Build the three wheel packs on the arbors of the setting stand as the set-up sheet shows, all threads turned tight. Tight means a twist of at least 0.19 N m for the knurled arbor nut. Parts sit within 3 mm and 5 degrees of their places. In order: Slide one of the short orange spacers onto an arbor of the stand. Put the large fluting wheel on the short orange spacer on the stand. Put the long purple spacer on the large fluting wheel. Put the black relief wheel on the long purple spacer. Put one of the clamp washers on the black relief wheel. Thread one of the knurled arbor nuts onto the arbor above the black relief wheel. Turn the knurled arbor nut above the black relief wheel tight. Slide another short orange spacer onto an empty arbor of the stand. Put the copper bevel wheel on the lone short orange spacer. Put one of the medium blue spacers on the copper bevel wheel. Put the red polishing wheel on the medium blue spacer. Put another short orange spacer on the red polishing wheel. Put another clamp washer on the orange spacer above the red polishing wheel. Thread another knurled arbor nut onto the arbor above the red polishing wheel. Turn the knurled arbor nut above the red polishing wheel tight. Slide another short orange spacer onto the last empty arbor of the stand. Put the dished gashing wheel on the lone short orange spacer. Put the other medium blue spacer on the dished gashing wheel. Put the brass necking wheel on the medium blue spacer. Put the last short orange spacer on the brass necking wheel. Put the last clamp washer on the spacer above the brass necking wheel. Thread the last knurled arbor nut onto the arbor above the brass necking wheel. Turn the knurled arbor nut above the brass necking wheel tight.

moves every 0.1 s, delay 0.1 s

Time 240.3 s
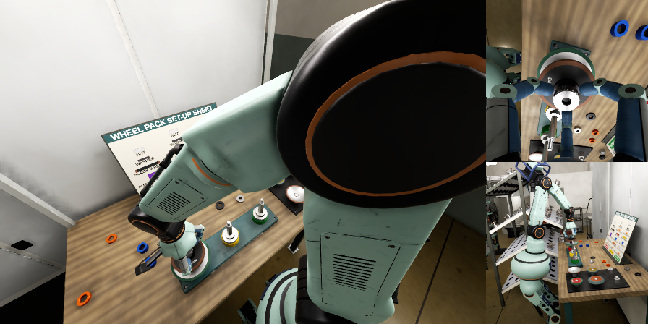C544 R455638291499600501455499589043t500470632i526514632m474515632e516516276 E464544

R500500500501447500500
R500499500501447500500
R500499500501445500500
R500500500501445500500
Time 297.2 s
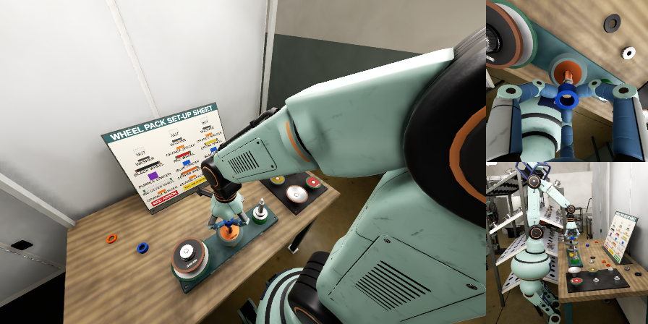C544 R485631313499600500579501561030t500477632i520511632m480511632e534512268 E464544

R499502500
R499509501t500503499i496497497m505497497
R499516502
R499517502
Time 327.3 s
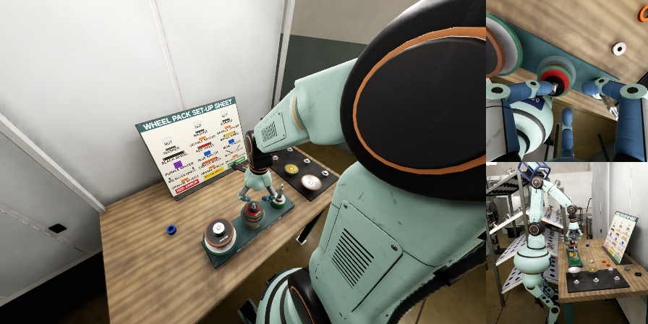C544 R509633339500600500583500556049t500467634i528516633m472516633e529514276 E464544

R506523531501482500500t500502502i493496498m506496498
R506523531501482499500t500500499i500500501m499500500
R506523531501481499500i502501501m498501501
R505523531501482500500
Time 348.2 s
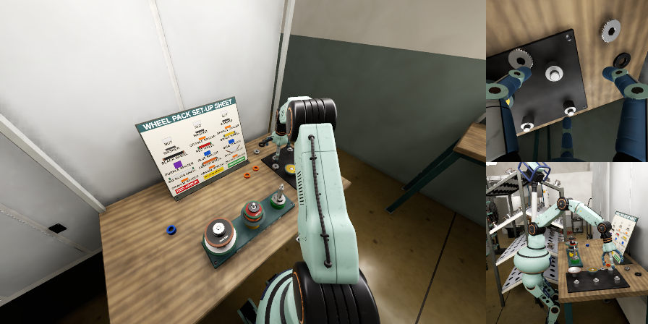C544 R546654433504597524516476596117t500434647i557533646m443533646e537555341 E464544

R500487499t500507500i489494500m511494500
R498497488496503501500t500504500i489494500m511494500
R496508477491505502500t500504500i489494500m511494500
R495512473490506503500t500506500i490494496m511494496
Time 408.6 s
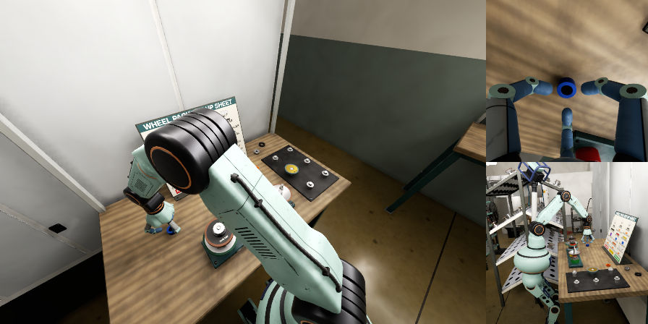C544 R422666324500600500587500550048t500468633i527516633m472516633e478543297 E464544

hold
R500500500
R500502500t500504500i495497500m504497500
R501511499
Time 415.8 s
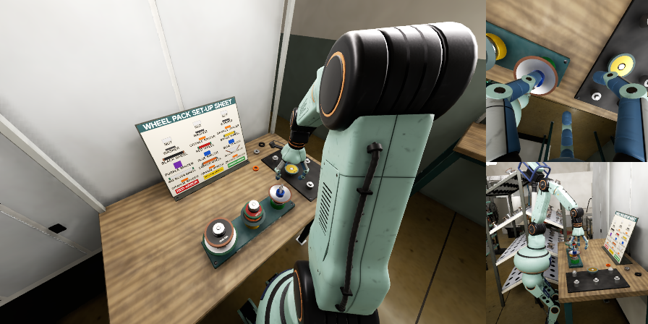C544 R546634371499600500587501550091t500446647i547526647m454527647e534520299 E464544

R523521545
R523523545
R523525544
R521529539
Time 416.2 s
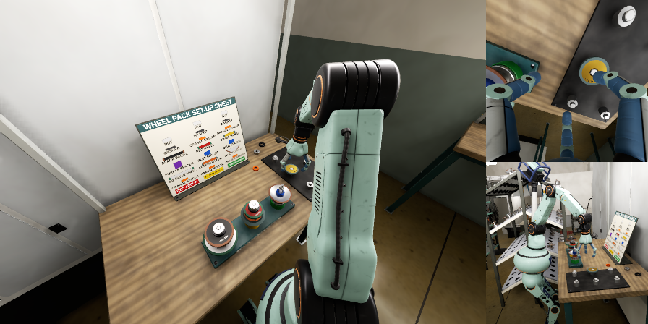C544 R556643390499600499587501550091t500446647i547526647m453527647e540531318 E464544

R518533533
R511531522
R505525511
R501513504
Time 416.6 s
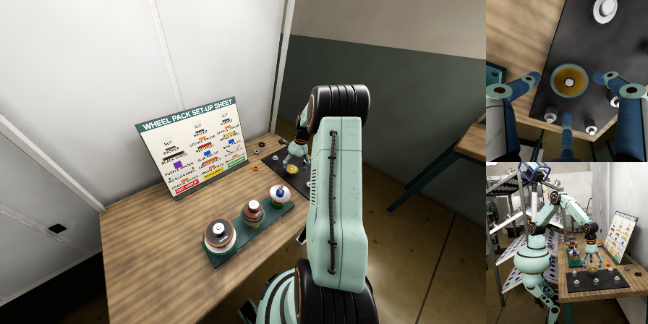C544 R563656403499600499587501550091t500446647i547526647m453527647e545544332 E464544

R500504501
hold
hold
R500506500t500505500i495498500m504498500
R500512500
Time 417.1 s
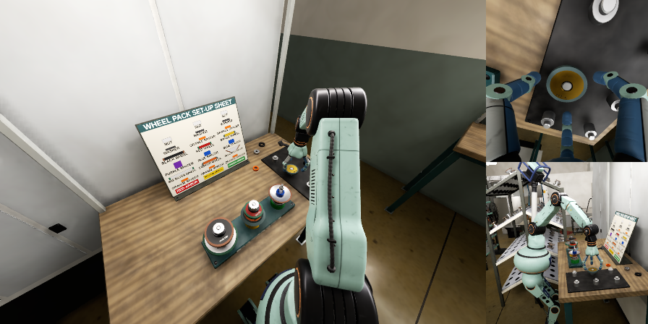C544 R563658403500600500587500550091t500446647i547526647m453527647e546546334 E464544

R499513500t500505500m504498500
R499511500t500505500i496498500m504497500
R500507500t500505500i496497500m504497500
R500503500t500505498i496497499m504497499
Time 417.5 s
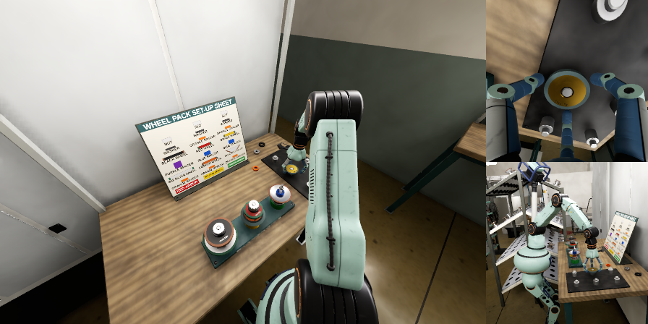C544 R563663404500600500587500550080t500452647i542524647m458524647e546549336 E464544

Rt500505496i496497497m504498497
Rt500501499i496498496m504498496
Rt500503500i496498500m504498500
Rt500508500i490495500m510494500
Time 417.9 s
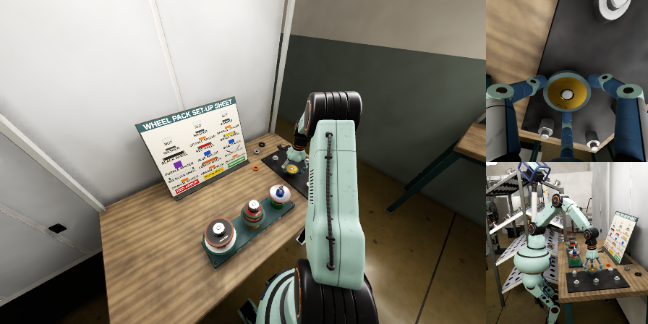C544 R563664404500600500587500550072t500456644i538522644m462522644e546549336 E464544

Rt500514498i484491498m516491498
Rt500515497i482490496m518490496
hold
hold
R499487497
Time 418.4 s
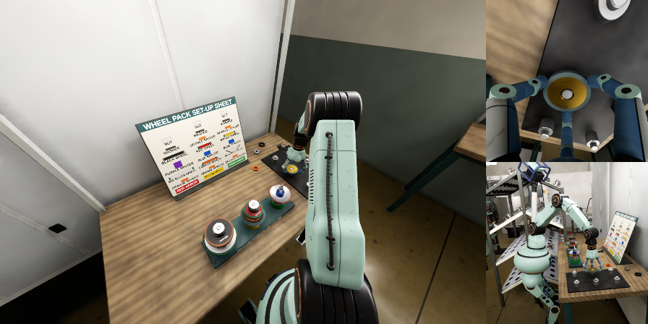C544 R563664404500600500587500550069t500458645i537521645m463521645e546549336 E464544

R496475492
R490468480
R483466468
R479468461
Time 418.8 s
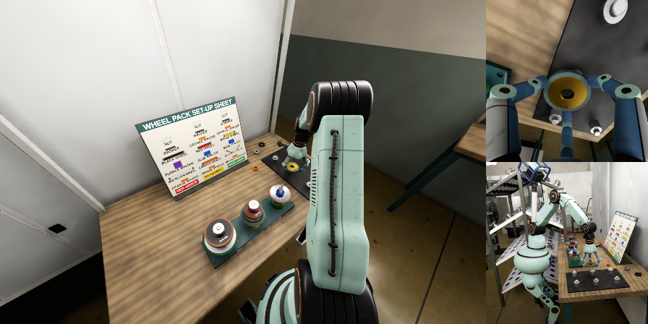C544 R559653397500600500587500550069t500458645i537521646m463522645e544542330 E464544

R478470458
R477471457
R477472457
R478472458
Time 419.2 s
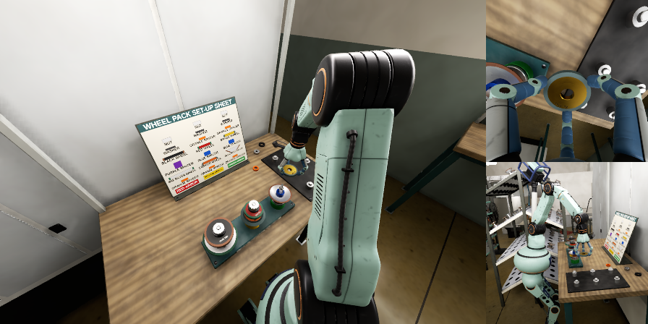C544 R550640379500600501587500550069t500458645i537521646m463521645e537527313 E464544

R477472458
R477475457
R478480459
R484492470
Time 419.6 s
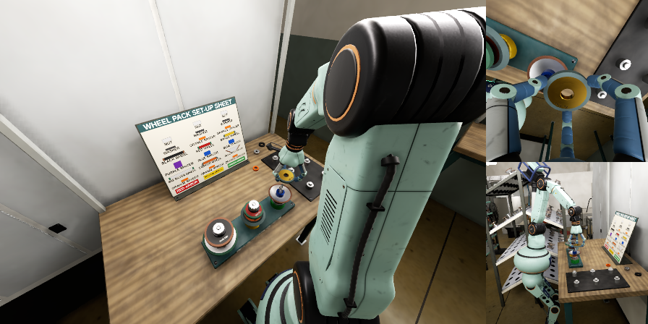C544 R540630360500600501586499550069t500458645i537521646m463521645e533517292 E464544

R490503481
R495505491
hold
R500499500
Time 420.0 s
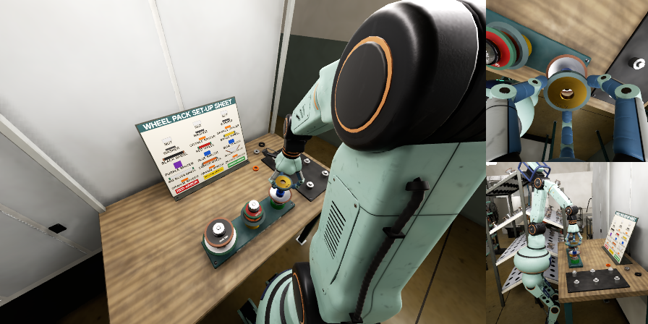C544 R536630353500600500587500550069t500458645i537521646m463521645e531515284 E464544

hold
R500501500
R500509500i483489496m517489496
R500516500
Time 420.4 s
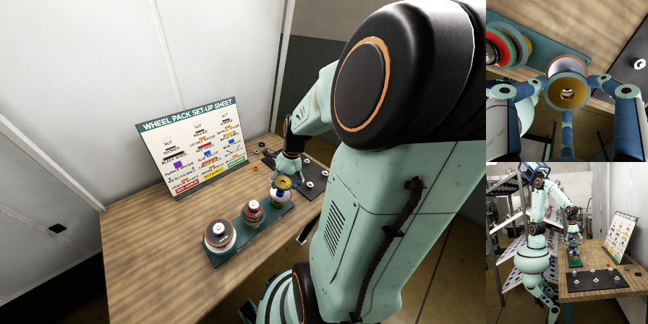C544 R536631353500600500587500550069t500458645i537521646m463521645e531515284 E464544

R500518500
R501515500
R501514499
R500514499
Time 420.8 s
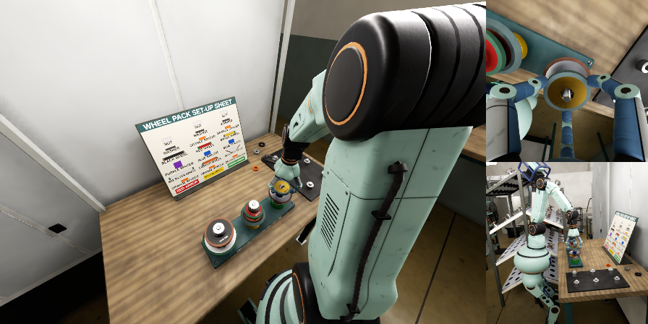C544 R536639353500600500586500550069t500458645i537521646m463521646e531516289 E464544

R500513500
R500510500
R500505500
hold
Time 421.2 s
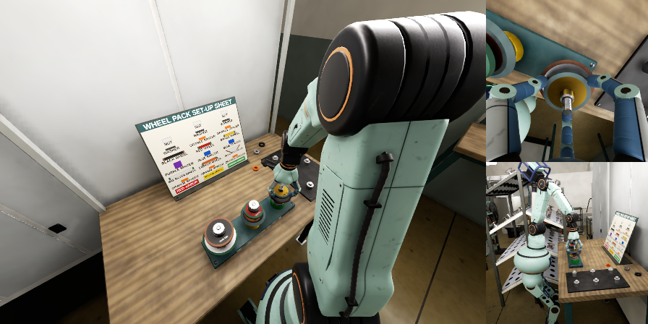C544 R536644353500600500587500550069t500458645i537521646m463521646e531518294 E464544

hold
Rt500507498i491495498m509494498
R500499500500501500500t500499500i499500500m500500501
Rt500498501i502501501m498501501
R500497500t500496502i503502501m497502501
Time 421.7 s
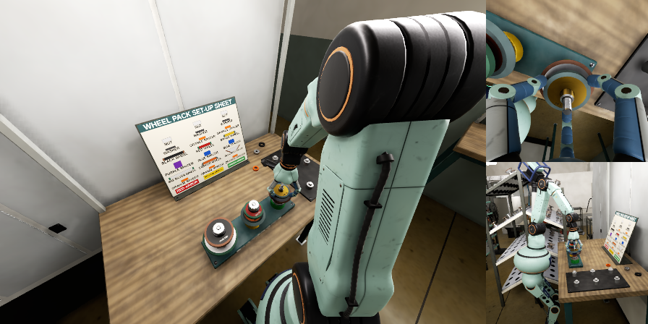C544 R536644353500600500587500549072t500456646i538522646m462522646e531518293 E464544

R500489500t500491501i508505500m492505500
R500481499
R500474499
R500472500m498501500
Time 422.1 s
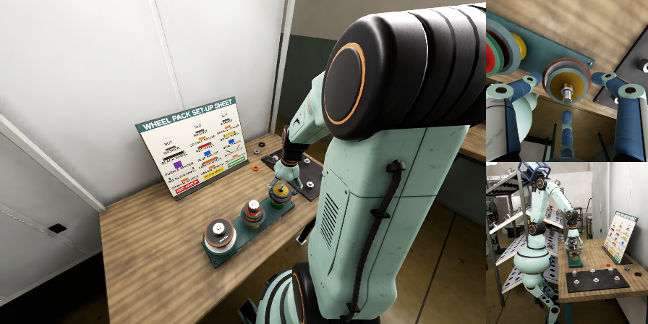C544 R536638353500600500587500549088t500448647i545526646m455526647e531517290 E464544

R500476500
R500483500
R500491500
hold
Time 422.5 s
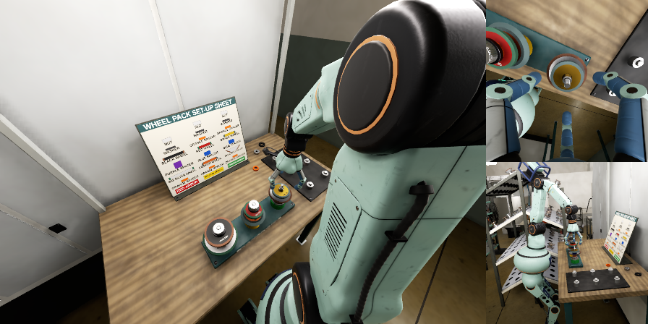C544 R536628353500600501587500549090t500447647i546526646m454527647e531515283 E464544

R500500501
hold
hold
hold
R496502510500499500500t500511497i489494496m510494497
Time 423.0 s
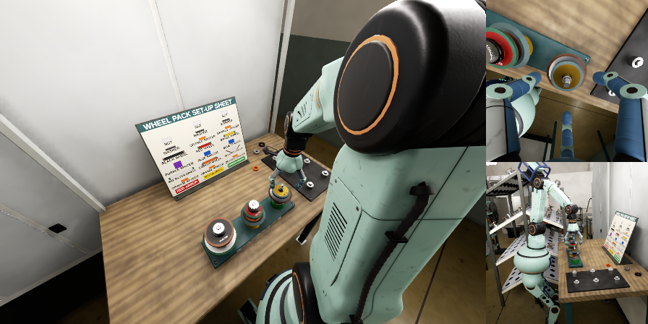C544 R536628353500600500587500549090t500447647i546526646m454527647e531515283 E464544

R492505522t500512496
R489514532500498500500t500512494i489494494m511494494
R487522538500497500500t500510492i493496494m512494488
R485526542t500506494i495497494m505497494
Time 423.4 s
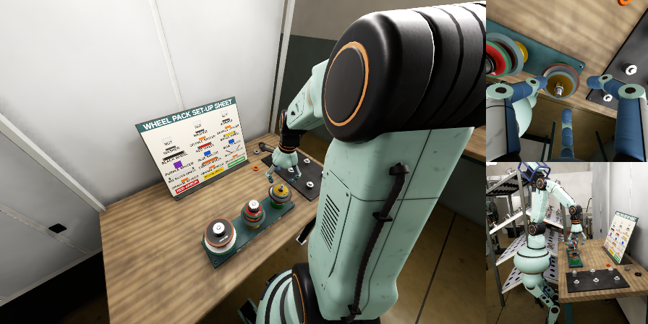C544 R534631361500600500586500551066t500459643i535521642m464521643e531517291 E464544

R485526543501498500500t500503496i496498494m503498494
R485527543501497500500i496498495m502499497
R486527542501497500500t500500499
R486527542501498501500t500501498
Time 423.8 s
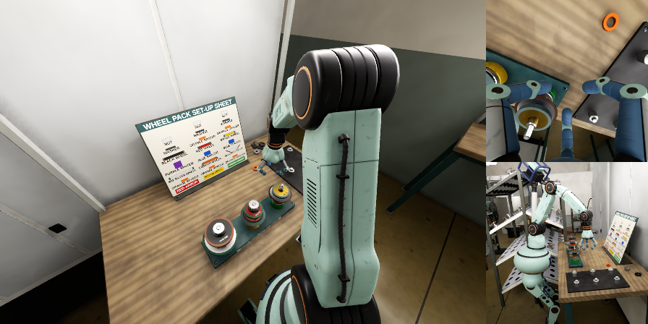C544 R527642380500600499584500554051t500466636i529517634m471517634e529527312 E464544

R485526542501498501500t500503497
R485527543501497500500t500503501i496497498m504497498
R486528542501497500500t500500502i500500499m500500499
R487530538501498500500t500500499i500499500m501499500
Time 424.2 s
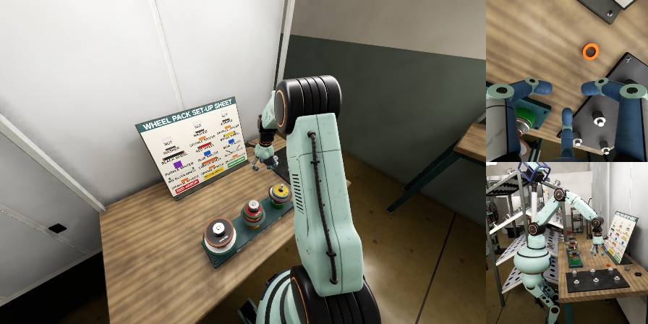C544 R520654399500600499582500558046t500468634i527516632m473516633e526541329 E464544

R488531533501498501500i502501501m498501501
R492527523501498501500
R496521512
R499512505
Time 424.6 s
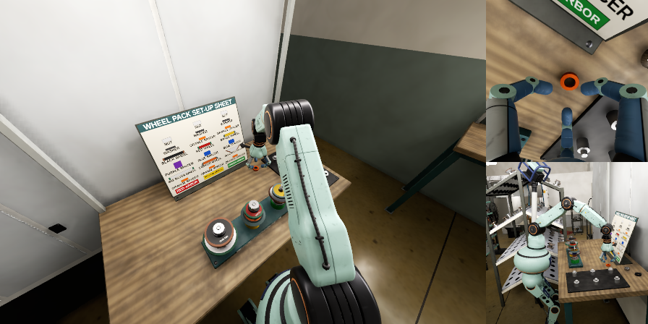C544 R516667412500600499580501560047t500468633i527515633m473516633e523557341 E464544

hold
hold
hold
R500507500t500505500i496498500m504497500
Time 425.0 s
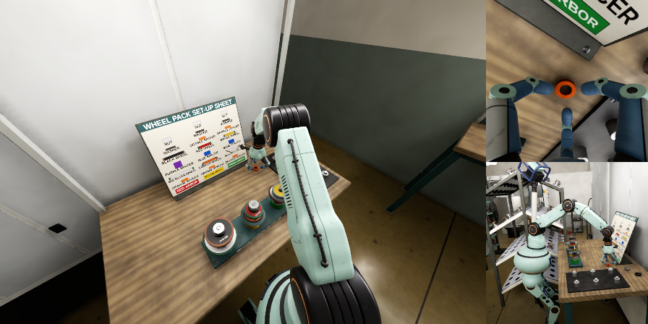C544 R515670414500600500580500560047t500468633i527516633m473516633e523560342 E464544

R499514499501500500500
R499513499i496498500m505497500
R500507500t500506499i496497500m505498500
R500503500t500506499i496497500m505498500
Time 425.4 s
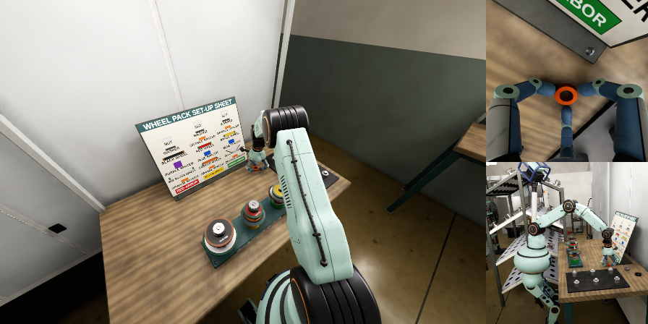C544 R515674414500600501580500560039t500472633i524514633m476513633e523561343 E464544

R500502500i496498500m505498500
Rt500498499i499500499m501499499
Rt500500499i496498498m503497498
Rt500503498i494496496m506496496
hold
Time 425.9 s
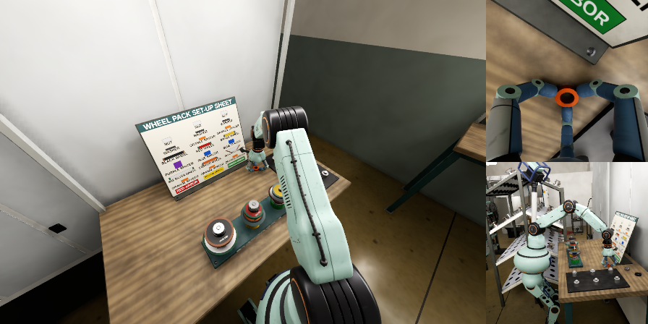C544 R515675414500600501580500560032t500475632i521512632m480511633e523562343 E464544

R500498499
R501488496
R503477491
R508470479
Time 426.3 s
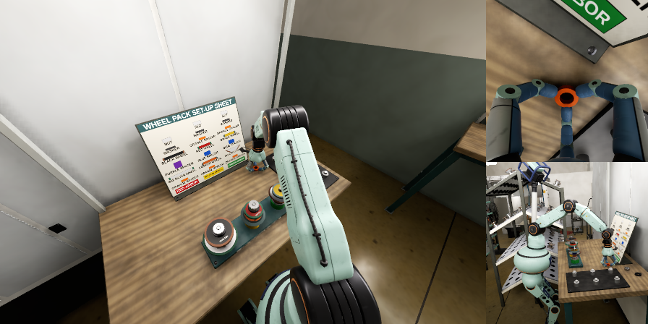C544 R515673413500600501580500560030t500476632i520511632m480511632e523560342 E464544

R512468468
R513469461
R514471458
R515472457
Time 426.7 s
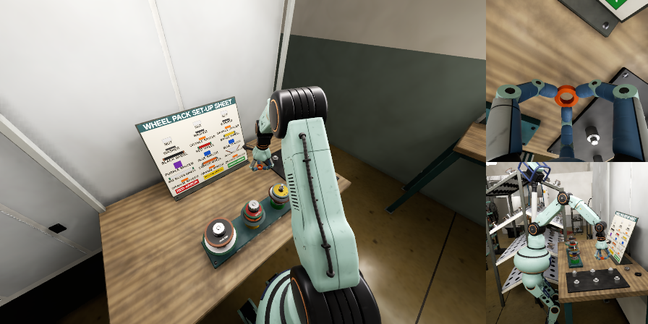C544 R520660400500600502580499560030t500476632i520511632m480511632e525544331 E464544

R515472457
R515472456
R515472456
R515473458
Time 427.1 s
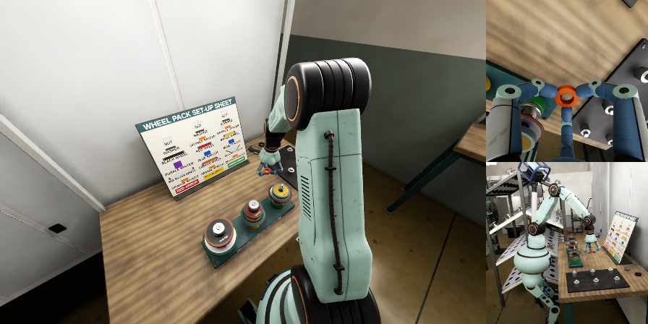C544 R526647381499600502580499560030t500476632i520511632m480511632e528529314 E464544

R515473457
R515474458
R514477460
R511488469
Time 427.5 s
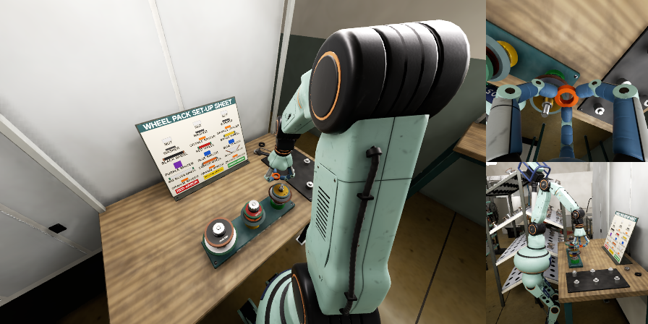C544 R533636363499600502580499560030t500476632i520511632m480511632e531518295 E464544

R508498479
R504501490
hold
hold
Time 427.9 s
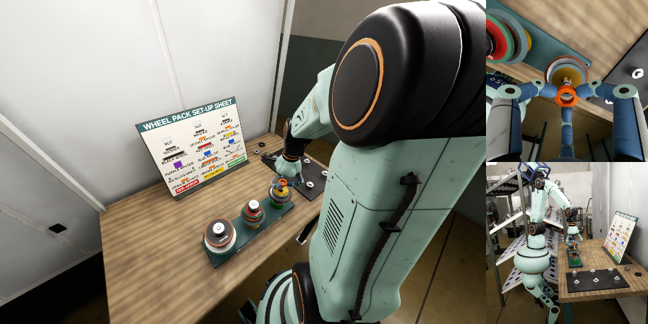C544 R537633353499600501580500560030t500476632i520511632m480511632e531515285 E464544

hold
R500509501
R501516501
R501517501
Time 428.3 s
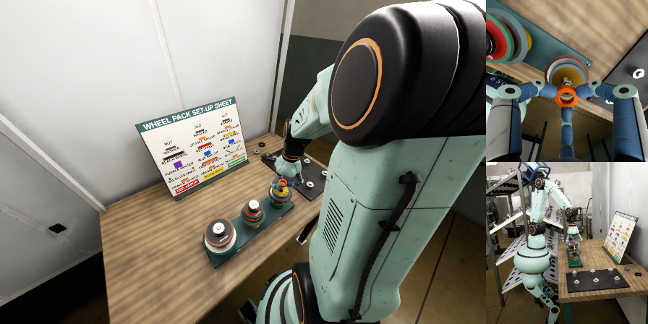C544 R536634353500600501580500560030t500476632i520511632m480511632e531516287 E464544

R500514500
R500511499i496497498m505496497
R500510499
R500510500
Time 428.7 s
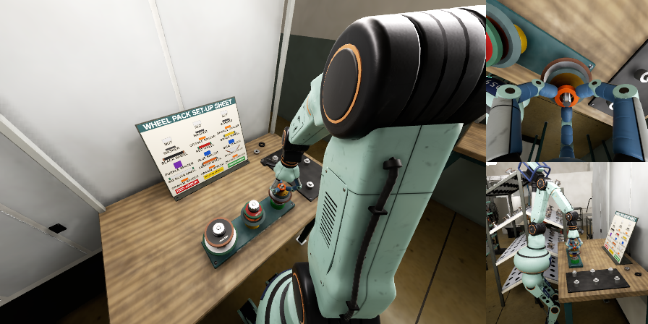C544 R537641353500600500580500560030t500476632i520511632m480511632e531517291 E464544

R500509500
R500505500
hold
hold
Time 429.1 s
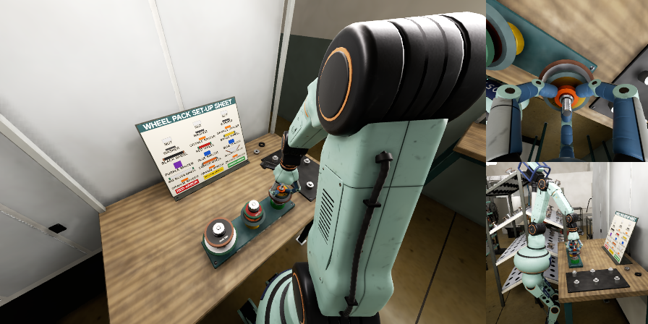C544 R537644353500600501580500560030t500476632i521511632m480510632e531518294 E464544

Rt500502499i498498499m502498499
R500499500t500501500i499500500m501500500
R500498500t500498500i502501500m498501500
R500497500t500496500i504502500m497502500
R500490500t500492501i508505501m491505501
R500481500t500493502i507505502m492505502
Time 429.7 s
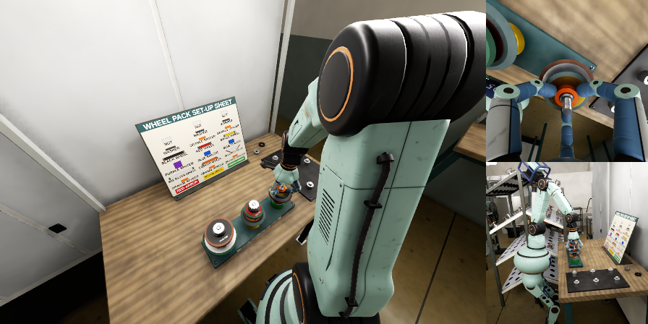C544 R537643353500600501580500560035t500474632i523512632m479512632e531518293 E464544

R500473500i504503502
R500471500499500499500m498502501
R500476500
R500482500
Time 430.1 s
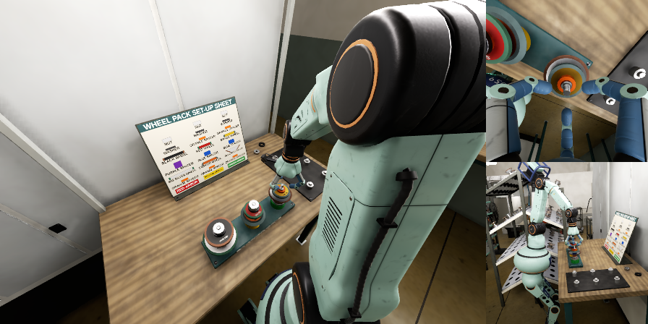C544 R537633353500600500580500560050t500467634i529516634m471516634e531515286 E464544

R500490500i500501500
hold
hold
hold
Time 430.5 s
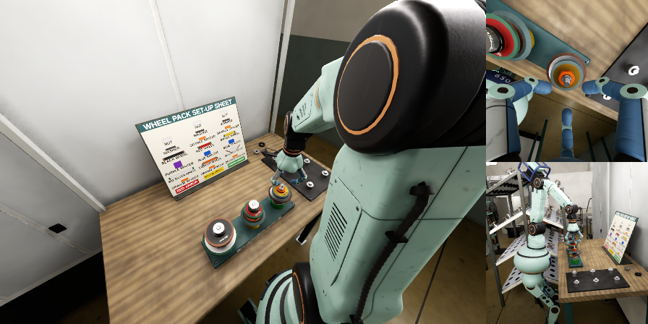C544 R537628353500600500580500560051t500467634i529517634m471517634e531515283 E464544

hold
hold
B500498500
B500495500
B501490500
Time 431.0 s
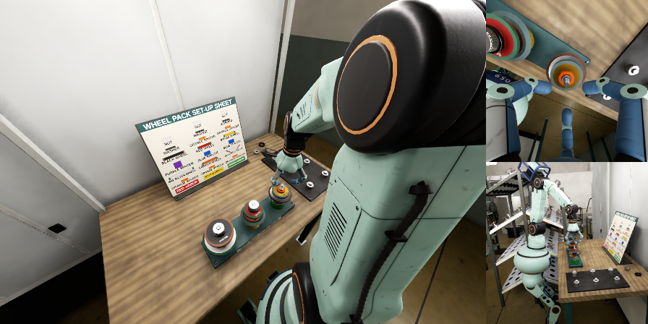C544 R537628353501600500580499560051t500467634i529517634m471517634e531515283 E464544

B501486500
B501483500
B502480500
B502476500
